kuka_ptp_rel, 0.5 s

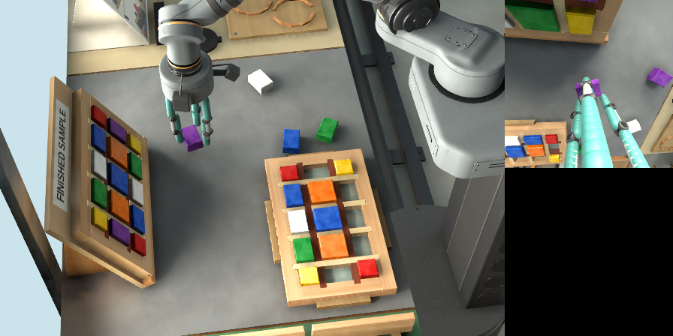R joints 45 -56 46 76 -19 68 -53, 610 -24 62, 0 0 -100, 72 -69 0, 48. Torso joints 762. Base. Camera 590 1051 1351, -5 -60 -80, -99 12 -2

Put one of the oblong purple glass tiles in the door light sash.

PTP_REL {A1 -0.95, A2 -15.43, A3 -6.32, A4 9.05, A5 1.15, A6 -1.13, A7 -6.00}
GRIP(42.1)
